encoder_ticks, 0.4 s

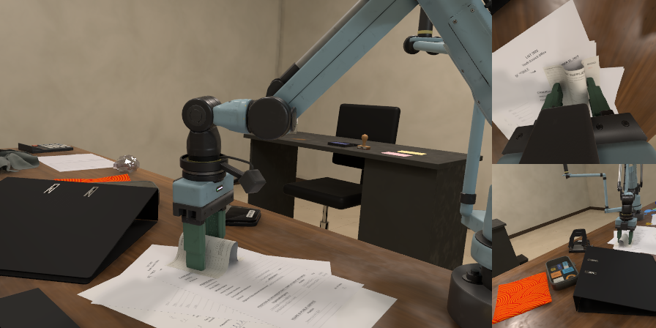R joints 15 36 137 -5 91 8, 400 -123 17, -3 -8 -100, -39 -92 9, 46. Camera 319 499 265, 4 -98 -17, -100 -5 4
2213,2462,3601,1991,3079,2144,46

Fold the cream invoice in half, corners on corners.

2206,2467,3605,1987,3079,2152,46
